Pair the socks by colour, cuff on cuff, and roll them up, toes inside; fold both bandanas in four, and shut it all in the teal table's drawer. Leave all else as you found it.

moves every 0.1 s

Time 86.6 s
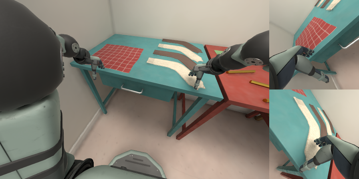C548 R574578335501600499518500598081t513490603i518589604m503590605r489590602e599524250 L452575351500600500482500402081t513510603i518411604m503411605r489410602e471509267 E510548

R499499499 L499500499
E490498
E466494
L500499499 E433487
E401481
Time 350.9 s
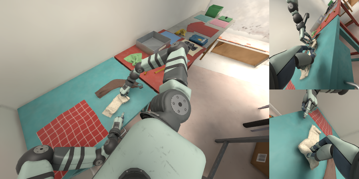C558 R481662334499600499421498439003t512526606i518541605m503542606r489539603e552569347 L475666289502593537495537407000t527435580i525407602m505466553r492468549e412602238 E448558

R493492494509499489500
R493492494509499489500
R493493493508499490500
R496496495505499494500t502521493
Re495501501
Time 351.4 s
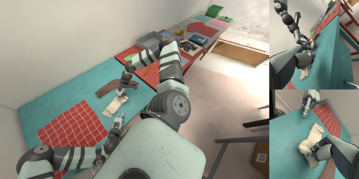C558 R479659332516598514424521438003t512526606i518541605m503542606r489539603e541562349 L475666289502593537495537407000t527435580i525407602m505466553r492468549e413602239 E448558

R501499499
hold
R500499499
hold
hold
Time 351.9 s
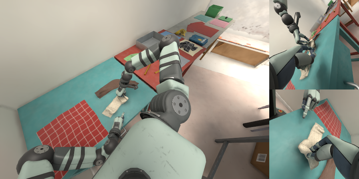C558 R479659332516598514424521438003t512526606i518541605m503542606r489539603e541563349 L475666289502593537495537407000t527435580i525407602m505466553r492468549e413603238 E448558

hold
R495498494504500495500 L499499495
R490497490508499490500 L497499493
R487497487510498489500 L495499491
R488497487510498489500 L495500491
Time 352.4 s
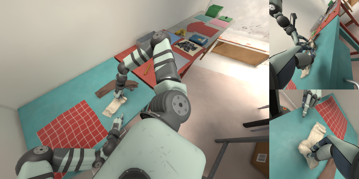C558 R476659330525594521427533440003t512526606i518541605m503542606r489539603e527559349 L474666287502593537495537407000t527435580i525407602m505466553r492468549e412603237 E448558

R489496488509498489500 L497500492
R489497488509498489500 L498499492
R489497488510498489500 L497499492
R489497488510498489500 L496499492501500500500
R490500488508498490500 L496499492e494504491
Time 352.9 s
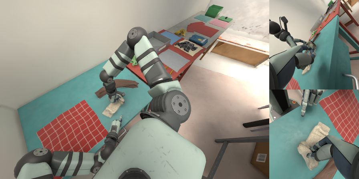C558 R471657325542582539439558445003t512526606i518541605m503542606r489539603e501553342 L472666284502593537495537407000t527435580i525407602m505466553r492468549e411604236 E448558

R491502488507498492500 L497500492e492505488
R492503489507498493500 L498500492e493505488
R492503489508498493500 L498499492e493505487
R492504489508498493500 L497499492e493504487
R492504489507498493500 L497499492500500499500e493502487
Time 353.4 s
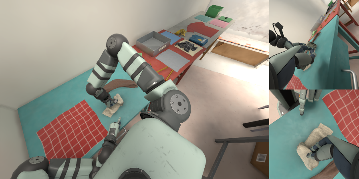C558 R466658321552568552452574453003t512526606i518541605m503542606r489539602e483555332 L470666280502593538495538408000t527435580i525407602m505466553r492468549e409608229 E448558

R492504489507498492500 L497499493e493502486
R493504490507498493500 L497499493e494502487
R494506490506498494500 L497499493500501500500
R495508491505498495500 L497499494
R495508492505498496500 L497500495500501500500
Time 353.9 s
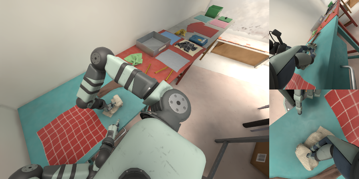C558 R462660316558553561464585461003t512526606i518540605m503541606r489539602e470560319 L468666277503593537494538407000t527435580i525407602m505466553r492468549e406608224 E448558

R495509492505498497500 L497500495500502500500
R495509492504498496500 L497500495
R496508493504499496500 L497500495500501500500
R498505495 L499499496
hold
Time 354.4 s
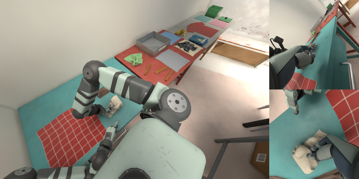C558 R459665312560544567471590467002t512526606i518540605m503541606r489539602e463566310 L466666274504593537492538408000t527435580i525407602m505466553r492468549e404605222 E448558

hold
hold
L501500500
hold
R501499500
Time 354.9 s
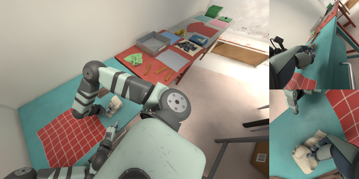C558 R459665312560544567471590467002t512526606i518540605m503541606r489539602e463566310 L466666274504593537492537408000t527435580i525407602m505466553r492468549e404605222 E448558

hold
hold
R500501499500499500500
R499503497499498501500
R498504495498498502500
R498503495
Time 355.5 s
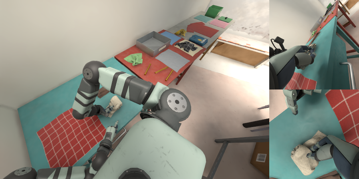C558 R458666311558546568470589465002t512526606i518540605m503541606r489539602e463567310 L466666274504593537492537408000t527435580i525407602m505466553r492468549e404605222 E448558

R499501497499499501500
hold
R501500500500500500500
hold
hold
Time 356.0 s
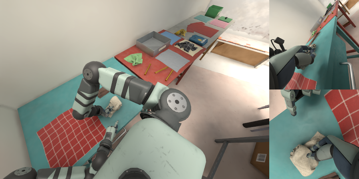C558 R458667311557547568470588464002t512526606i518540605m503541606r489539602e463567310 L466666274504593537492537408000t527435580i525407602m505466553r492468549e403605222 E448558

hold
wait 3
R500497500499501501500t502519494i499494498m501496498r500501500
R500494500t501507497i500506501m500507500r499511502
R500494500498501502500t501490499i501522502m500518500r499524502
R499494500498501502500t500481499i500524500m500527500r500527500e505497509
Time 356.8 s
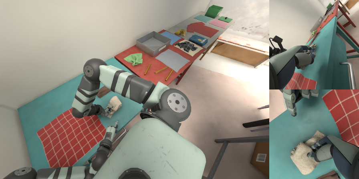C558 R457665311557550566467587463015t513525605i518552607m503552606r488554604e464565311 L466666274504593537492537408000t527435580i525407602m505466553r492468549e403605222 E448558

R499493499496501503500t500477500i500521499m501522499r500521498
R498492497494500505500t500487499i500514498m501518498r502511498
R497491496493500506500i500507499m501512497r501506499
R498490496493500506500m500509498
R501487500492500507500m500501500
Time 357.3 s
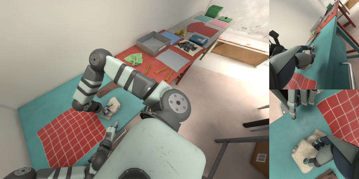C558 R456661309552562559459578453053t513508604i518570605m504576603r489570602e469560319 L466666274504593537492537408000t527435580i525407602m505466553r492468549e403605222 E448558

R503483503490500509500m499496501
R504480504490500509500
R504482504491500508500m500497501
R503489502494500505500
hold
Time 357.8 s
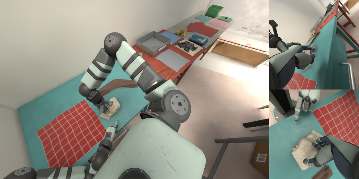C558 R456653310542577549450564442051t513507604i518570605m504571605r489571602e482552331 L466666274504593537492537408000t527435580i525407602m505466553r492468549e403605222 E448558

Rm500499500
hold
R501499499
hold
hold
